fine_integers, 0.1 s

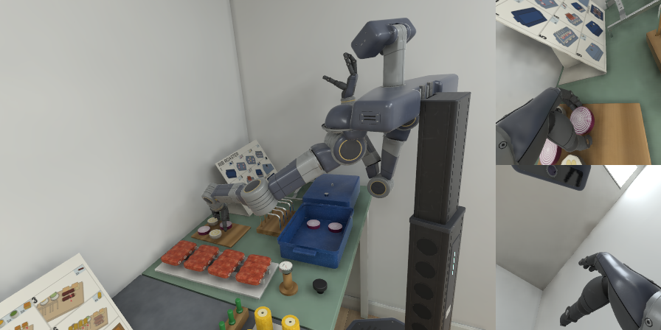R 334 -154 630, 66 14 74, -69 -27 67, 96, tips 15 -12 123, 21 106 124, 4 106 125, -13 107 122, -28 104 102. L 618 332 24, 0 0 -100, -77 64 0, 59, tips 15 -9 125, 24 -83 125, 6 -83 126, -10 -40 66, -22 -40 59. Base. Camera -374 971 694, 73 -60 -33, -66 -74 -13
33422,-15388,63044,5802,6293,17962,9600,1496,-1206,12306,2111,10568,12423,395,10635,12531,-1254,10672,12161,-2814,10439,10221,61790,33179,2353,13255,-28473,9,5930,1540,-870,12463,2404,-8298,12548,600,-8301,12567,-968,-4015,6579,-2170,-3953,5931,0,0,0

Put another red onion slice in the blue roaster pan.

33412,-15389,63044,5817,6300,17961,9600,1492,-1200,12307,2112,10562,12425,393,10631,12533,-1256,10666,12164,-2815,10434,10224,61781,33169,2359,13260,-28474,11,5161,1540,-1270,12463,2404,-7798,12548,600,-7801,12568,-968,-3983,6566,-2117,-3920,5893,21,-6,-4
